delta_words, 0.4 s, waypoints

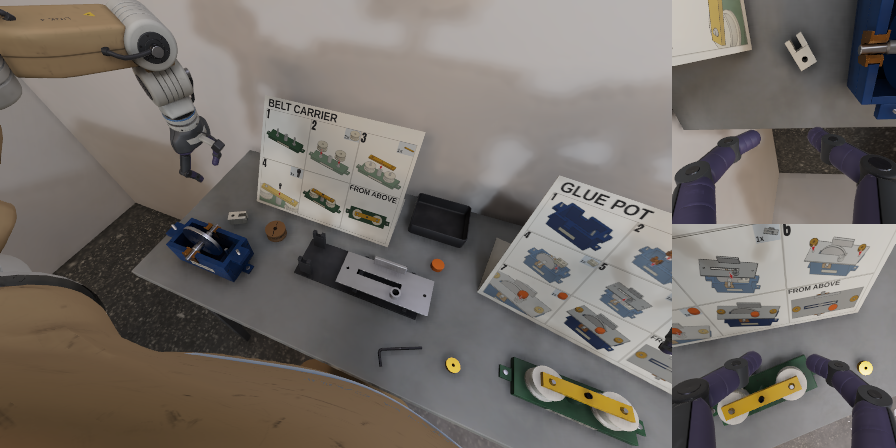R 525 425 65, 25 94 24, 68 0 -73, 39, tips 0 -28 146, 0 28 146. L -324 435 504, -13 98 17, -43 10 -90, 42, tips 0 30 146, 0 -29 147. Base. Head 23 53. Camera 1442, 0 80 60, 100 0 0

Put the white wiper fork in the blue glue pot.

R right 0 open 1t500500499i500500500 L right 24 down 56 near 29 tipnear 4 ccw 22 tipright 16t500500500i500500500
